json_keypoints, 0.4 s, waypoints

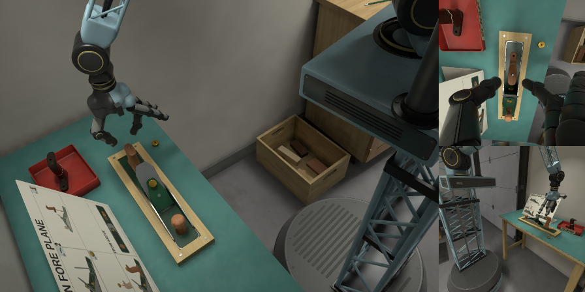R 560 512 194, 2 2 -100, -10 -99 -2, 42, tips 0 -34 176, 30 122 159, 0 31 178, -30 125 157. Base. Camera -191 749 923, 53 -41 -75, -68 -73 -8
{"arm": {"points": [557.6, 510.2, 313.6, 562.6, 542.9, 194.2, 556.5, 481.5, 193.1], "thumb": [0.0, -33.7, 175.8], "index": [30.3, 122.2, 159.3], "middle": [0.0, 31.3, 178.0], "ring": [-30.3, 124.9, 156.6]}, "base": [0.0, 0.0, 0.000]}

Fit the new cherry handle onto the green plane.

{"arm": {"points": [558.1, 511.5, 292.6, 563.3, 543.0, 172.8, 556.2, 481.1, 172.5], "thumb": [0.0, -32.7, 175.9], "index": [30.3, 125.4, 156.1], "middle": [0.0, 30.4, 178.1], "ring": [-30.3, 124.2, 156.6]}}
